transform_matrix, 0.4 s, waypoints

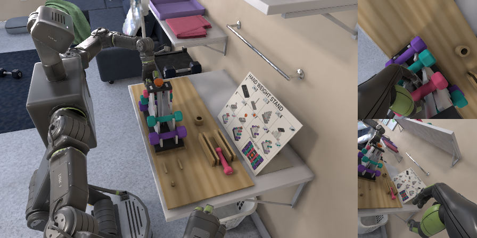R 325 -603 360, 30 36 -88, 55 69 47, 33, tips 15 23 124, 24 71 126, 6 71 126, -10 40 66, -21 39 60. L 401 162 218, 1 -84 -53, -3 -53 84, 23, tips 14 -28 124, 22 -66 125, 4 -66 124, -10 -43 56, -22 -41 51. Base. Camera 194 -867 953, 22 72 -66, 96 -30 -1
right matrix: -0.778 0.553 0.298 0.325 0.628 0.688 0.364 -0.603 -0.003 0.470 -0.883 0.360; gripper: 0.033; thumb: 0.015 0.023 0.124; index: 0.024 0.071 0.126; middle: 0.006 0.071 0.126; ring: -0.010 0.040 0.066; little: -0.021 0.039 0.060
left matrix: 0.999 -0.028 0.015 0.401 -0.003 -0.535 -0.845 0.162 0.032 0.844 -0.535 0.218; gripper: 0.023; thumb: 0.014 -0.028 0.124; index: 0.022 -0.066 0.125; middle: 0.004 -0.066 0.124; ring: -0.010 -0.043 0.056; little: -0.022 -0.041 0.051
base: 0.000 0.000 0.000

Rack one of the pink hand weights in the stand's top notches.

right matrix: -0.673 0.678 0.295 0.354 0.740 0.618 0.265 -0.563 -0.003 0.397 -0.918 0.332; thumb: 0.014 0.023 0.124; index: 0.023 0.070 0.126; little: -0.021 0.039 0.058
left matrix: 1.000 -0.028 0.014 0.400 -0.003 -0.536 -0.844 0.197 0.031 0.844 -0.536 0.241; gripper: 0.021; thumb: 0.014 -0.030 0.124; index: 0.022 -0.065 0.125; ring: -0.010 -0.042 0.056; little: -0.021 -0.041 0.051
base: 0.000 -0.001 0.000
